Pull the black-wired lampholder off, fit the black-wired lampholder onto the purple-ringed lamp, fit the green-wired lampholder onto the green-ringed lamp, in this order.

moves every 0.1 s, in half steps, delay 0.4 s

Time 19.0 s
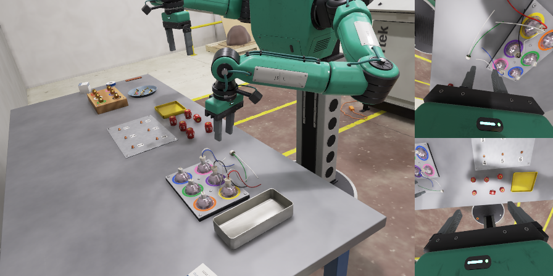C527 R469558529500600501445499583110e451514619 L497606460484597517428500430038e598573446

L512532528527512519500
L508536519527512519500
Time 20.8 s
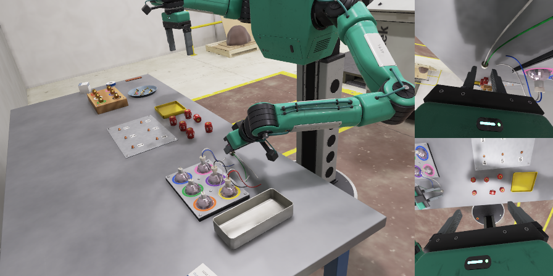C527 R469558529500600501445499583110e451514619 L501626472462570561415499448034e614592453

L501500504500500500466
hold
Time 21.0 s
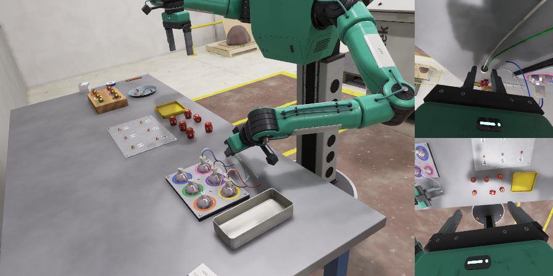C527 R469558529500600501445499583110e451514619 L501628472462570561415499448034e614593454

hold
hold
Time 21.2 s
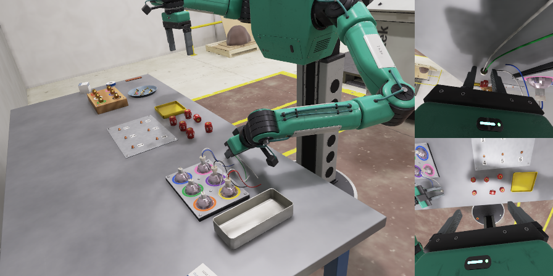C527 R469558529500600501445499583110e451514619 L501629472462570561415499448034e614593454

hold
hold
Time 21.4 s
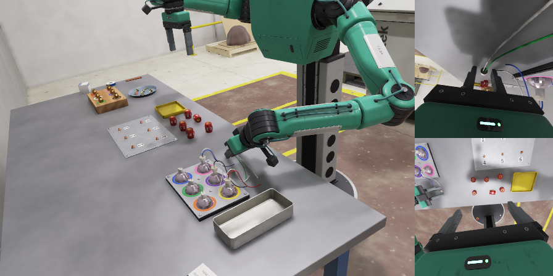C527 R469558529500600501445499583110e451514619 L501629472462569561415500448020e614593454

hold
hold
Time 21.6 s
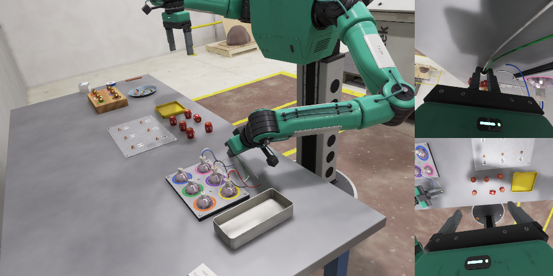C527 R469558529500600501445499583110e451514619 L501629472462569561415500448016e614593454

L499492502
L499480502498500499500
L501462502493504498500
L502450501490508495500
R501498504 L501444502483512491500
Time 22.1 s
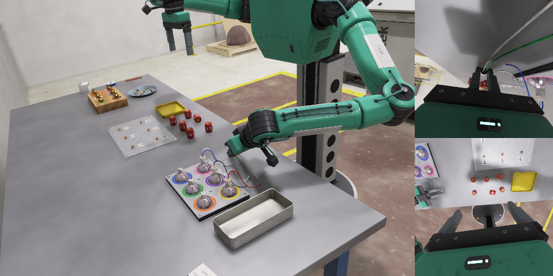C527 R469558529500600501445499583110e451514619 L501629472462569561415500448016e614593454

L499444502476518488500
L498444501473520487500
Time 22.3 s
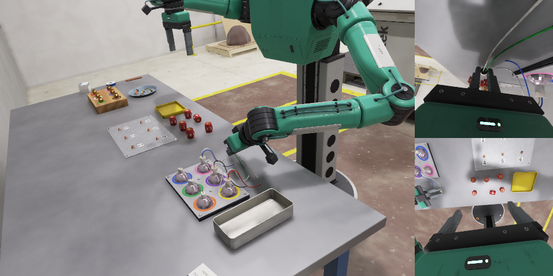C527 R469558529500600501445499583110e451514619 L501625472464571560414499449016e614591453

L497446497473520487500
L493448492471520488500
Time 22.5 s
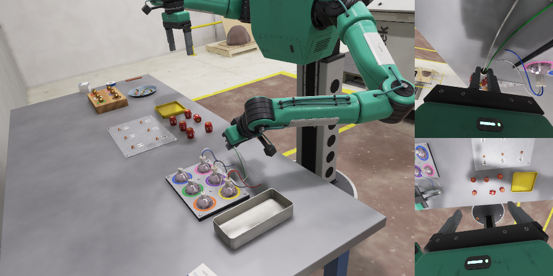C527 R469558529500600501445499583110e451514619 L501621471467574558413499451016e613590452

L487452485472520490500
L481458477471520492500
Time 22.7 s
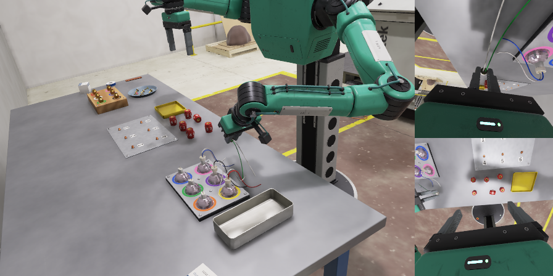C527 R468558529500600501445499583110e451514619 L501613471476583551409499459016e606584449

L478468469471520492500
L475478466471520494500
